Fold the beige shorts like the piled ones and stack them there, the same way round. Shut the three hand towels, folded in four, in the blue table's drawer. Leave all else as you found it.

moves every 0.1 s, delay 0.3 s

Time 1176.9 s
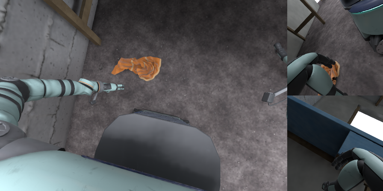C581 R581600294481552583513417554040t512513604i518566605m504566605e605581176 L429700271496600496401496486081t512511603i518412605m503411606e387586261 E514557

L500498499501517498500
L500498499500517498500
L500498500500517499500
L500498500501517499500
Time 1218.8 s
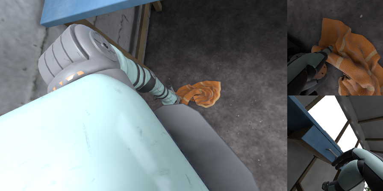C562 R600602226540552576546417533040t512513604i518566605m504566605e541583121 L466730283575562523550424541024t547413563i522380582m506372587e443612286 E557563

L502493495499503499500m492499498
L501492496498502499500m491496495
L500492496m491496495
L500492497m490496495
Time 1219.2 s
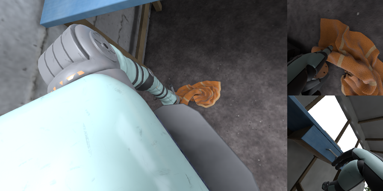C562 R600602226540552576546417533040t512513604i518566605m504566605e541583121 L466728281578560518552422536024t547413563i522380582m507373588e440611289 E557563

L501492497
L501492497m489498497
L501491497m488498497
L501491497497499500500
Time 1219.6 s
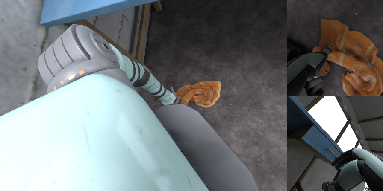C562 R600602226540552576546417533040t512513604i518566605m504566605e541583121 L466726281578560517552422535026t547413563i522380582m507369584e437609293 E557563

L501491497m487500498
L501491496
L501491497m486501499
L501491497m486502500
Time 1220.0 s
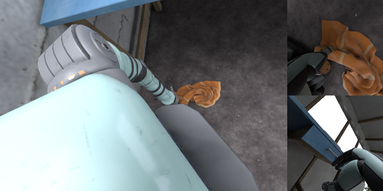C562 R600602226540552576546417533040t512513604i518566605m504566605e541583121 L466723281578560517552422535026t547413563i522380582m507368582e435608298 E557563

L501491497496498500500m485504503
L502492497m485505505
L502493497m485504504
Lm485504504
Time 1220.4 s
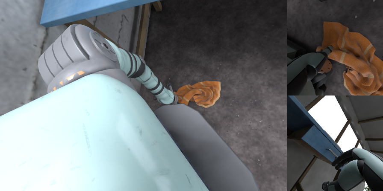C562 R600602226540552576546417533040t512513604i518566605m504566605e541583121 L465720281578560516552423536026t547413563i522380582m506369581e434606302 E557563

Lm485505503
Lm486504503
Lm486505503
L504497497498498499500m486504503
